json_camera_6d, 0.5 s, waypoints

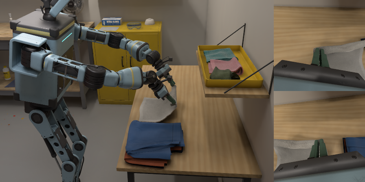R 203 58 1640, 68 62 39, 11 44 -89, 5. L 227 -48 1853, 60 80 5, -48 41 -78, 4. Base. Camera 1717, -4 -89 -45
{"right": {"position": [0.203, 0.058, 1.640], "rotation": [0.725, -0.650, -0.230, 0.113, 0.441, -0.890], "gripper": 0.005}, "left": {"position": [0.227, -0.048, 1.853], "rotation": [0.641, -0.447, -0.624, -0.476, 0.406, -0.780], "gripper": 0.004}, "base": [0.000, 0.000, 0.000]}

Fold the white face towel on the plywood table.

{"right": {"position": [0.209, 0.062, 1.642], "rotation": [0.719, -0.655, -0.233, 0.113, 0.441, -0.891], "gripper": 0.007}, "left": {"position": [0.233, -0.043, 1.854], "rotation": [0.637, -0.453, -0.623, -0.474, 0.407, -0.781], "gripper": 0.001}, "base": [0.000, 0.000, 0.000]}
